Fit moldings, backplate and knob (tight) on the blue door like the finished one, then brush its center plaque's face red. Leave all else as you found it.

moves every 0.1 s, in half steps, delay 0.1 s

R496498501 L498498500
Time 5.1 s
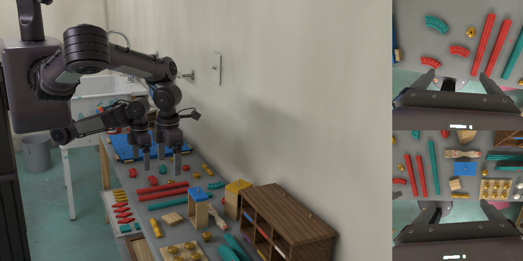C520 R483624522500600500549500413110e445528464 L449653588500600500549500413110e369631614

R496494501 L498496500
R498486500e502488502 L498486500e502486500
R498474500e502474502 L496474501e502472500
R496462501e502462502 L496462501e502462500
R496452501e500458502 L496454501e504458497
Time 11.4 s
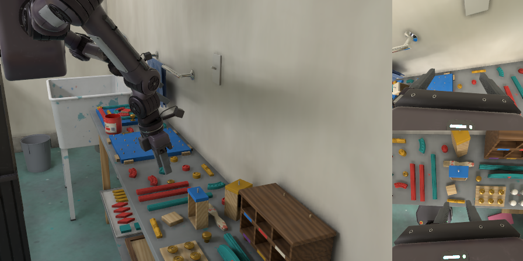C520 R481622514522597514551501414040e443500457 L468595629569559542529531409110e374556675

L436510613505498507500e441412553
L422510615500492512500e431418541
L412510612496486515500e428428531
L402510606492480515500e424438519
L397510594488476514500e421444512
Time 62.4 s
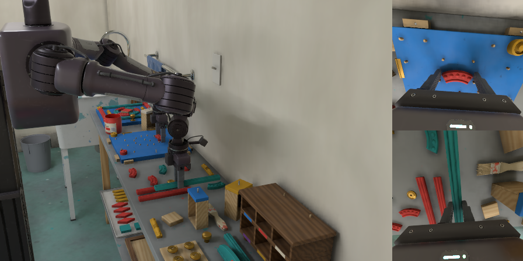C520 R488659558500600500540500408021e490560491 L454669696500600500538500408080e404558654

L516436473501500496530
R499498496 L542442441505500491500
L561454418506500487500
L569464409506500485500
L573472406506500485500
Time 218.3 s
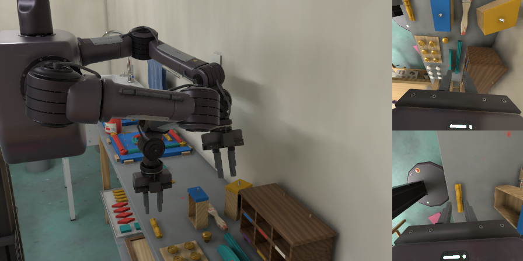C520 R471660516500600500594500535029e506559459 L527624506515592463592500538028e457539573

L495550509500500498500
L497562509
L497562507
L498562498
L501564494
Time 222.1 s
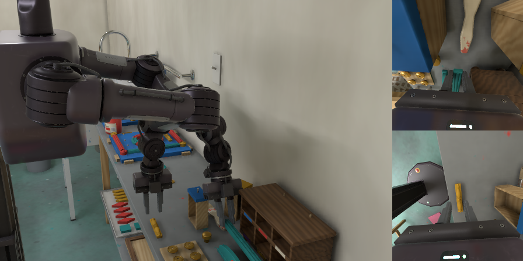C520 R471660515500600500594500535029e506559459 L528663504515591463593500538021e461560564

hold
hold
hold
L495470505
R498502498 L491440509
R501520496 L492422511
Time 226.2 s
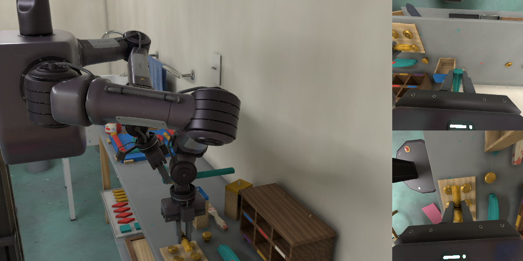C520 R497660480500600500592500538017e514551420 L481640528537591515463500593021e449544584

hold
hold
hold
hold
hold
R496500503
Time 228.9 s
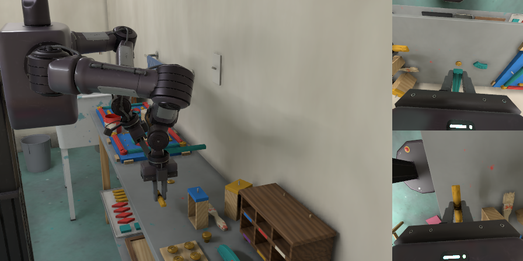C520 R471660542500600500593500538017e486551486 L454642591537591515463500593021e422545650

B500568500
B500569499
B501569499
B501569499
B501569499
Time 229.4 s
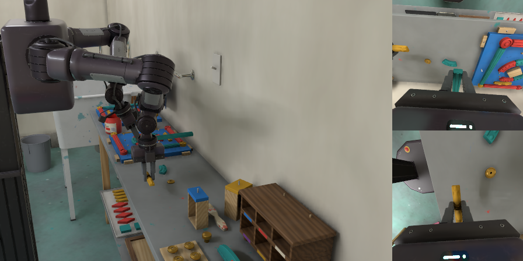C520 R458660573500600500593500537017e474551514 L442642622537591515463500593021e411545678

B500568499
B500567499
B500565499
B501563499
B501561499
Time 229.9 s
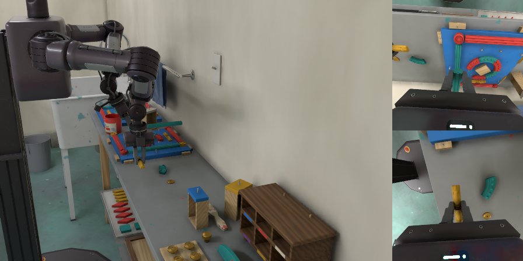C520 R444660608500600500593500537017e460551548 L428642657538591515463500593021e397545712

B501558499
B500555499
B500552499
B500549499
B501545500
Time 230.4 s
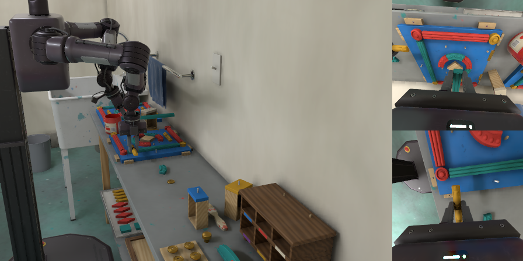C520 R432660637500600500593500537017e448551577 L416642686538592515464500593021e386545741

B501541500
B500536499
B500531499
B500526500
B500522500
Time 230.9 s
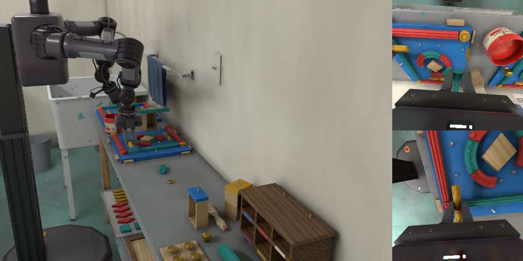C520 R424660657500600499593500536017e440551597 L408642706538592514464500593021e378545762

B500517500
B500511500
B500506500
hold
hold
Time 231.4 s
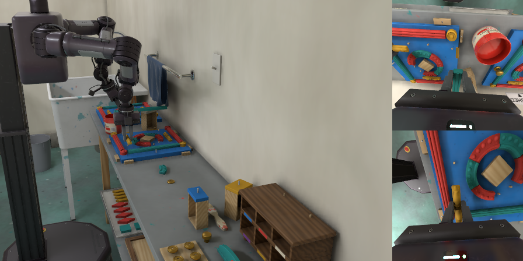C520 R421660665500600499593500537017e437551605 L405642714538591515464500593021e375545769

hold
hold
hold
hold
hold
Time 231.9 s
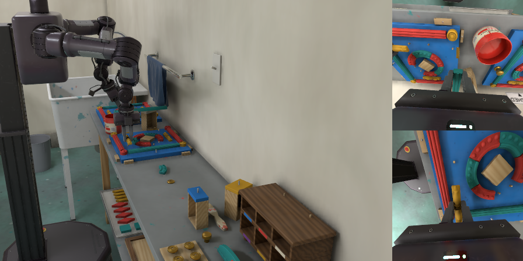C520 R421660664500600500593500537017e437551605 L405642713538591515464500593021e375545769

hold
hold
hold
hold
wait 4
L494518487500498500500
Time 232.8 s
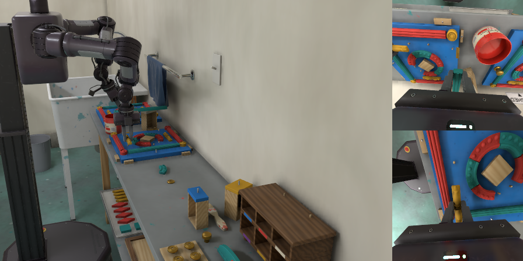C520 R421660665500600500593500537017e437551605 L405642713538591515464500593021e375545769

L488538473500496498500
L487550470500496498500
L490552471500496498500
L491550479
L492548489
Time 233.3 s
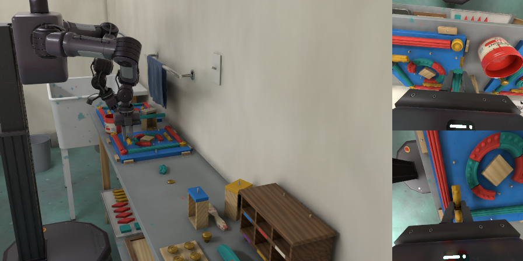C520 R421660664500600500593500537017e437551605 L403653707538591516461500592021e381556761

L495544497
L498536498
L498520498
L498504500500500500500
L498498500
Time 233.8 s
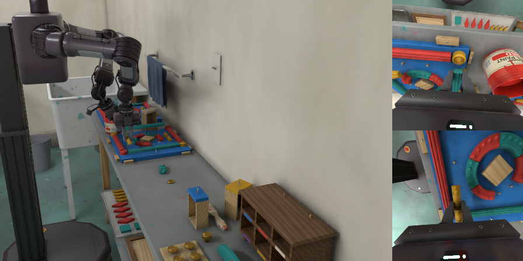C520 R421660665500600500593500537017e437551605 L403663706538591516461500592021e380561760

hold
hold
hold
hold
L498498498
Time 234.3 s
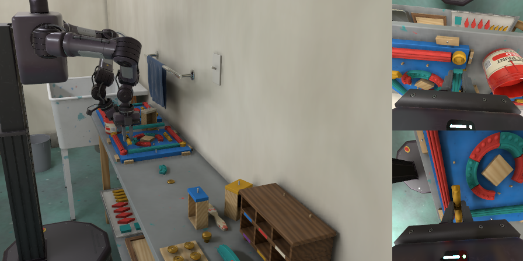C520 R421660664500600500593500537017e437551605 L403663706537591516461500592021e380561760

hold
hold
hold
L498510500
L498520500
L498522500
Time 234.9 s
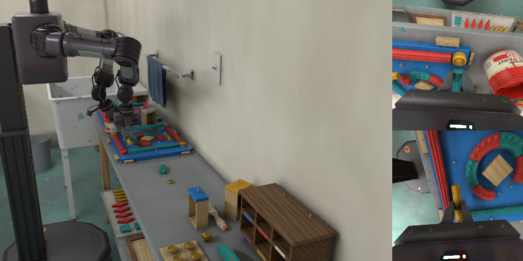C520 R421660664500600500593500537017e437551605 L403665706537591516461500592021e380562760

L498518500
L498514500
L496512499e503500495
hold
L498502498
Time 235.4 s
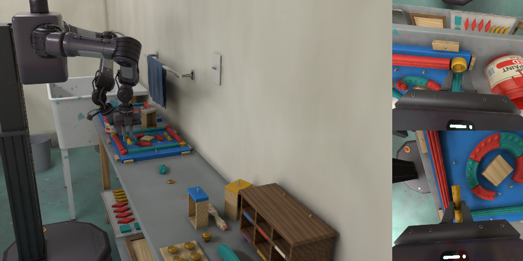C520 R421660665500600500593500537017e437551605 L403669706538591516461500592021e381563759

hold
hold
L498498500
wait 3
L498498498500500500510
L498498498500500500506
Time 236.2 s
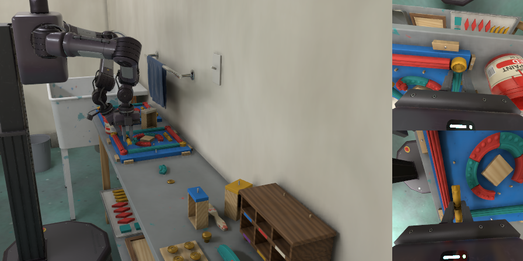C520 R421660664500600500593500537017e437551605 L403669706537591516461500592021e381563759

hold
hold
hold
L498500500
L498490500
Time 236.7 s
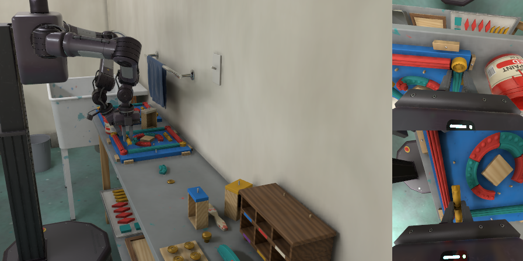C520 R421660664500600500593500537017e437551605 L403669706537591516461500592027e381563759

L498464500
L494436503498494502513
L492412513497484507500e497454521
R493500505 L487414524494472513500e500430516
R483504519500498500500 L481442535489460518500e489428522
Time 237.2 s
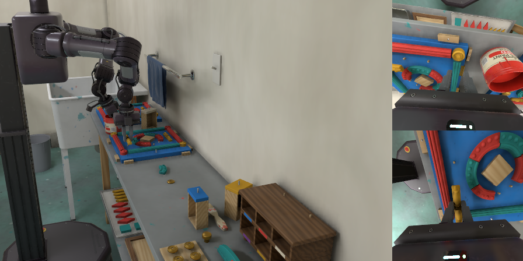C520 R421660664500600500593500536017e437551605 L402656707534593516456501590027e380557762

R473508534 L476472542485452520500e474444532
R465512548500496500500 L476490544483448521500e462474544
R461512550500496500500 L478498542481448519500e451494552
R468510541500496500500 L480498539478450517500
R478506528 L481498533478454513500
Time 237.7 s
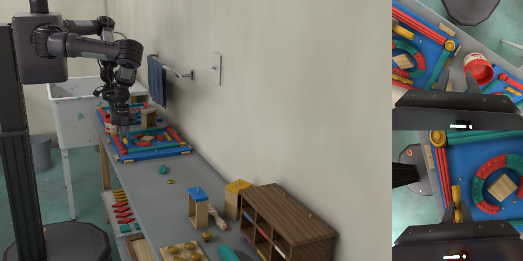C520 R413663675500600499592500539017e437556618 L396648719508599510418500558040e369545775

R488502512 L483498525483464511500
R494500501502500500500 L490498516489476506500
L497498505
hold
hold
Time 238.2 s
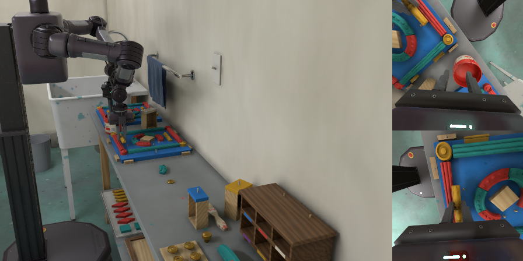C520 R411664678500600500592500540017e436556620 L394648724500600500407500537040e360546781

hold
hold
R509500503
R517500508
R519500507
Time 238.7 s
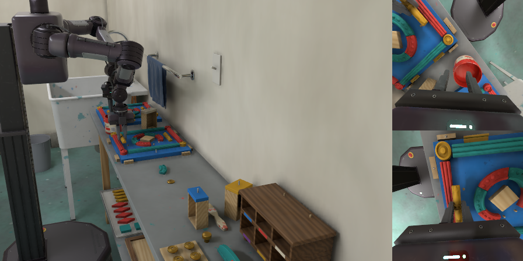C520 R412664678500600500592500540017e437556620 L394648724500600500407500537040e361546781

R517502506
R509504503
R502506500
R498514498
R498520498
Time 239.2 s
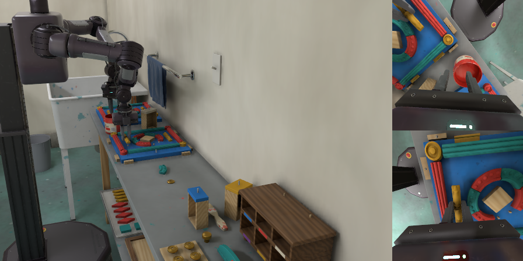C520 R416666680500600500592500540017e436557621 L394648724500600500407500537040e361546781

R500518498
R500514498
R498508498
hold
hold
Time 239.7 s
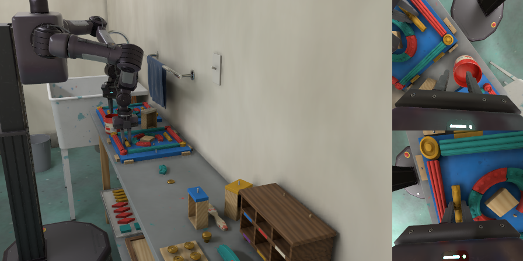C520 R416670680500600500592500540017e436559621 L394648724500600500407500537040e361546781

R498498498
hold
hold
hold
R500498498500500500510
R500500498500500500506
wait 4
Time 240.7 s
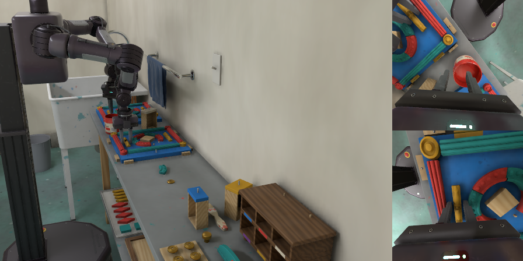C520 R416670680500600500592500540023e436559621 L394648724500600500407500537040e361546781

R498486498
R500456498
R507428491500506500516
R522414468500514500500
R542422443500516500500e505444426
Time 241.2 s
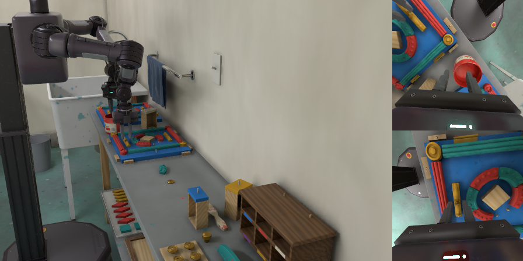C520 R416661679500600500592500538023e437555618 L394648724500600500407500537040e361546781

R563456420500512500500
R575488406
R578500401498502500500
R578500401
R579498403500502500500e472488421
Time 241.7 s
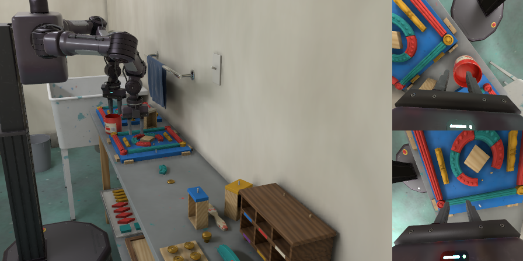C520 R434651658500600500595500530039e435545593 L394648724500600500407500537040e360546781

R577500404e472486433
R579502403500504498500e474490447
R575512406500506498500
R572532412500512500500e486522474
R560548424498516500500e492534489 Le502500500
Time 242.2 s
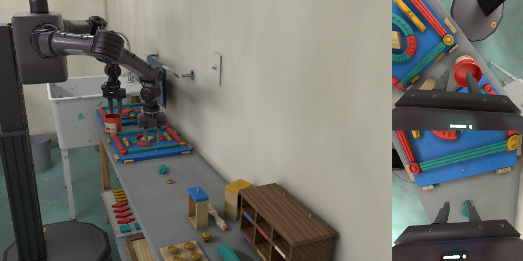C520 R458653629500600501597500526039e426545573 L394648724500600500407500537040e361546781

R543552447498516498500
R524542470500514498500
R508522489
hold
R496496503
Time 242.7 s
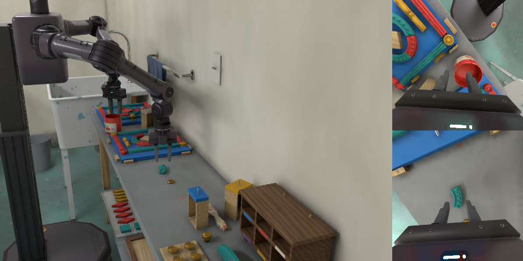C520 R466664618500600500599500515039e426550573 L394648724500600500407500537040e361546781

hold
hold
hold
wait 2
R497526505
R499552504
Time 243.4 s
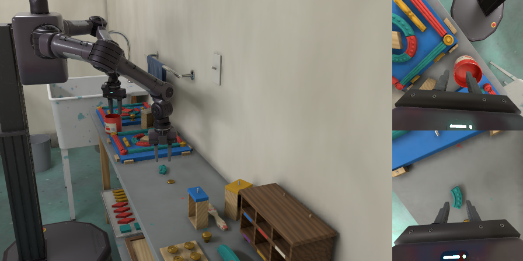C520 R466664618500600500599500515039e427551574 L394648724500600500407500537040e361546781

R498554502
R498538502500502498461
R498520500
R498504500500500500500
hold
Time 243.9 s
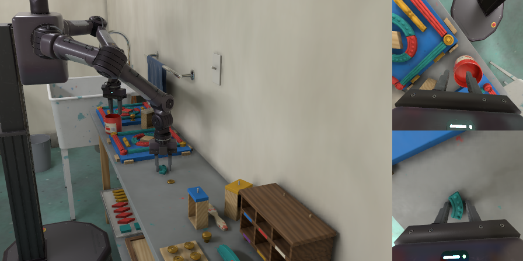C520 R466675619500600500599500514039e428555578 L394648724500600500407500537040e361546781

hold
hold
hold
hold
R496494499
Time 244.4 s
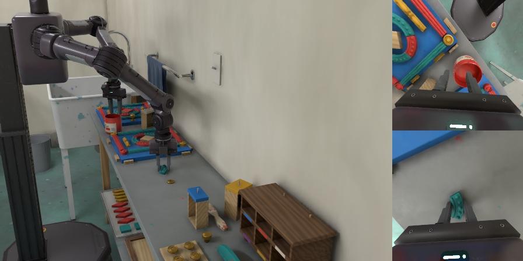C520 R467675619500600500599500514028e428555578 L394648724500600500407500537040e361546781

R496466501
R496436511500504500500e499468490
R489432546500518500500
R482446584500532500500
R478472608500540500500
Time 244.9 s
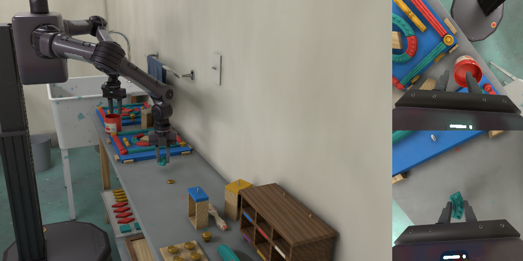C520 R465663625500600500600500505028e429550578 L394648724500600500407500537040e361546781

R476496621500544500500
R476508623500546500500e532526592
R474508621500548500500e527524599
R473506619500548500500
R475506615500544500500
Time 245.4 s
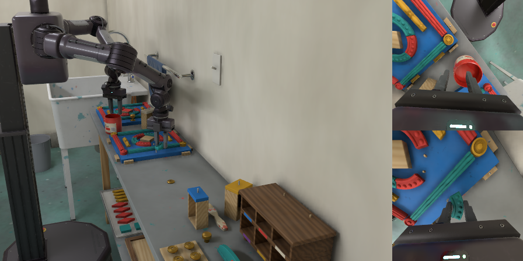C520 R459663658500600500593500463028e436557601 L394648724500600500407500537040e361546781

R478506594500536498500
R484504569502528498500
R491500536502516500500
R497498509
hold
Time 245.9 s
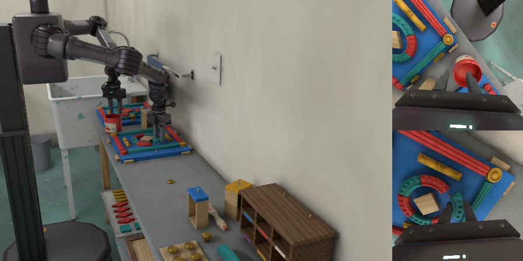C520 R455664678500600500580500440028e436562614 L394648724500600500407500537040e361546781

hold
hold
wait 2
R499500496
hold
hold
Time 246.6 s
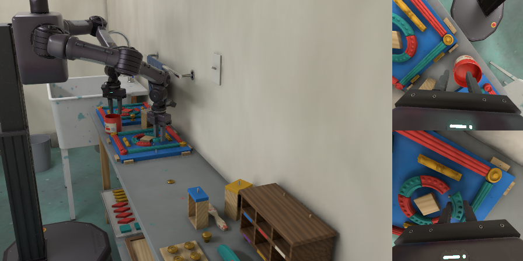C520 R455664677500600500580500440028e436562614 L394648724500600500407500537040e361546781

hold
R491498505500498500500
R486500512
R484500515500496500500
R488502512
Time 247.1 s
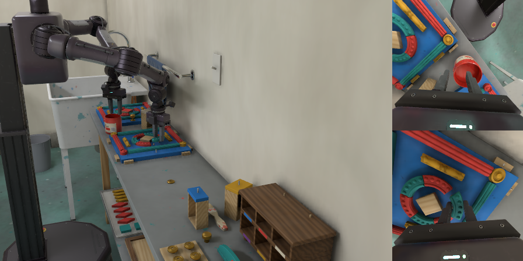C520 R453664679500600500581500442028e436562616 L394648724500600500407500537040e361546781

R491508505
R496514501
R496512501
R494508501
R494504501
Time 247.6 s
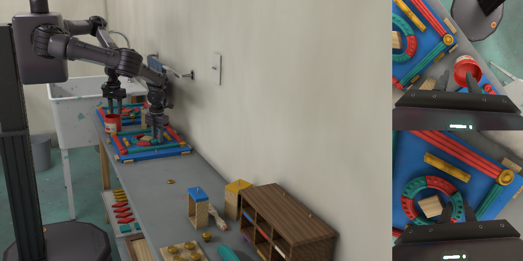C520 R452667681500600500582500442028e435564617 L394648724500600500407500537040e361546781

R496504501
R498508498
R498512498
R500512498
hold
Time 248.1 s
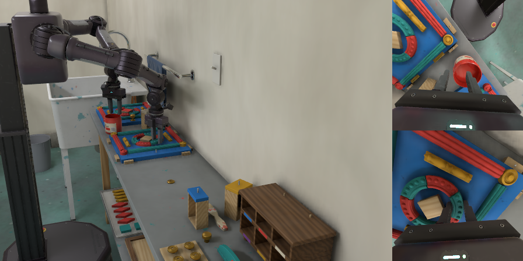C520 R452668681500600500582500442028e435565618 L393648724501600500407501537040e361546781

hold
R500498498
R500486498e502490500
R498474498e504484499
R496470499e504484499
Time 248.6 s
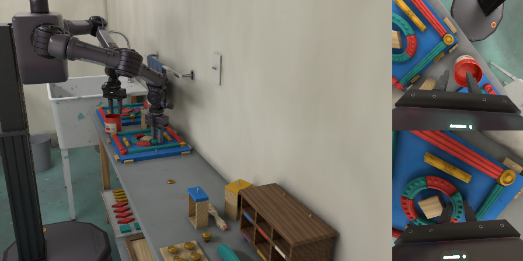C520 R452667681500600500582500442028e435564617 L394648724500600500407500537040e361546781

R495482497
R498492498
hold
hold
R500480498
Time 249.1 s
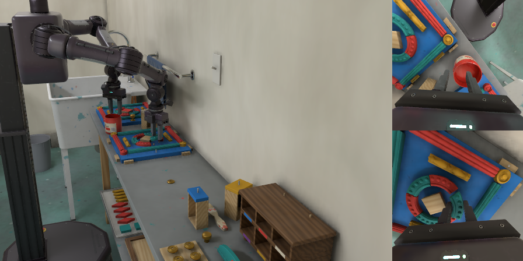C520 R452664681500600500582500442028e436561617 L394648724500600500407500537040e361546781

R500464498
R509478491500498500500
R516506485
R518524485500498500500
R512530488
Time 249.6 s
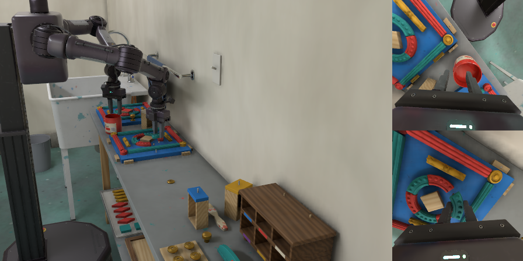C520 R455662679500600500582500443028e436560615 L394648724500600500407500537040e361546781

R505518493
R500504498
hold
hold
R490498503
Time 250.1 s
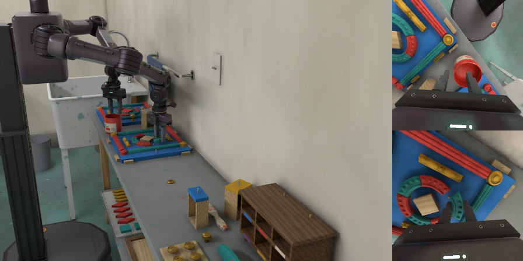C520 R456664678500600500583500443028e436562615 L394648724500600500407500537040e361546781

R485500508
R483500511
R485500510
R489508506
R494514501
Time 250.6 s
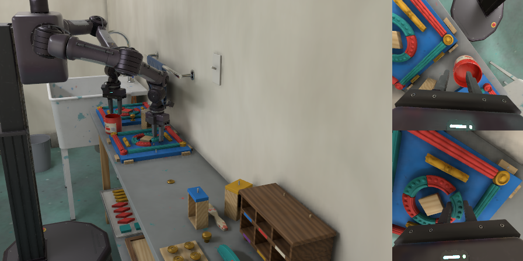C520 R453665681500600500583500444028e435562616 L394648724500600500407500537040e361546781

R496512499
R494506501
R494504501
R496504501
R498508498
